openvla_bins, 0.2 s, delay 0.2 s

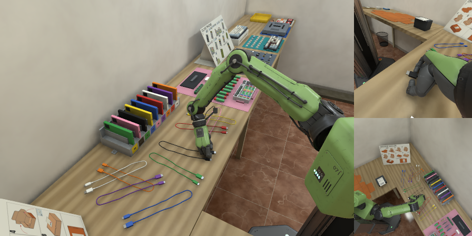R 159 163 1055, 39 76 52, -18 62 -76, 13, tips 18 27 106, 17 66 107, 6 43 74, -10 40 66. Base. Camera 789, -2 -78 -63

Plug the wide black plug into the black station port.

128 128 128 128 128 128 13 128 128 128 128 126 127 128 128 128 128 128 128 128 128 128
